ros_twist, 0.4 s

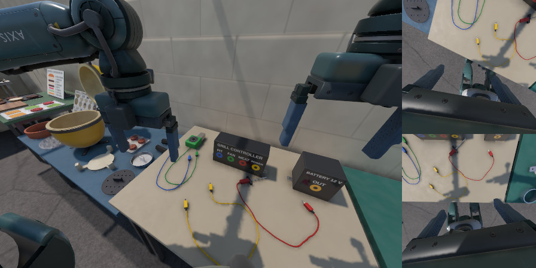R 329 -131 385, 0 0 -100, 0 -100 0, 110. L 302 185 327, 0 0 -100, 0 -100 0, 110. Base. Head 14 33. Camera 117 21 514, 81 20 -55, 24 -97 0

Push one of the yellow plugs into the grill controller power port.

right_twist: {linear: {x: 0.000, y: 0.000, z: 0.000}, angular: {x: 0.00, y: 0.00, z: 0.00}}
right_gripper: {position: 0.110}
left_twist: {linear: {x: 0.000, y: 0.000, z: 0.000}, angular: {x: 0.00, y: 0.00, z: 0.00}}
left_gripper: {position: 0.110}
cmd_vel: {linear: {x: 0.027, y: -0.005}, angular: {z: 0.022}}
head: {pan: 0.00, tilt: 0.00}
